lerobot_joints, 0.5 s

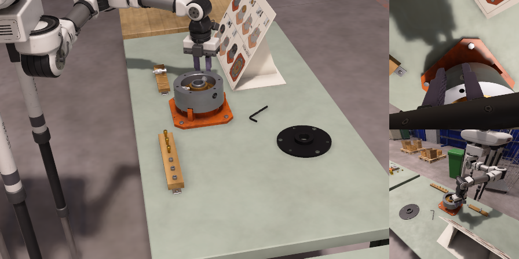R joints -77 100 91 104 81 87 -97, 691 213 95, 1 0 -100, 94 -33 0, 26. Torso joints 674. Base. Camera 751 -1476 976, -5 83 -55, 100 2 -6
{"j1.pos": -77.5, "j2.pos": 99.5, "j3.pos": 91.0, "j4.pos": 104.0, "j5.pos": 81.3, "j6.pos": 86.6, "j7.pos": -96.8, "grip.pos": 24, "t1.pos": 673.8, "forward.pos": 0.0, "left.pos": 0.0, "turn_left.pos": 0.0}

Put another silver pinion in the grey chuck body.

{"j1.pos": -80.0, "j2.pos": 99.8, "j3.pos": 89.9, "j4.pos": 102.9, "j5.pos": 80.5, "j6.pos": 87.9, "j7.pos": -86.8, "grip.pos": 28, "t1.pos": 673.7, "forward.pos": -0.1, "left.pos": -0.1, "turn_left.pos": 0.0}
